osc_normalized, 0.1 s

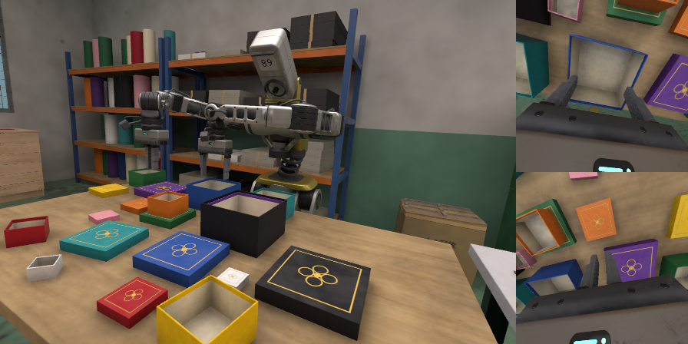R 509 -250 938, 1 0 -100, 0 -100 0, 14. L 391 -80 915, 0 0 -100, 3 -100 0, 85. Base. Camera 1082 462 1097, -87 -46 -19, -48 87 5

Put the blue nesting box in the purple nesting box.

[0.000, 0.000, 0.000, 0.000, 0.000, 0.000, 0.75, 0.000, -0.001, -0.077, 0.000, 0.000, 0.000, -0.55, 0.000, 0.000, 0.000]
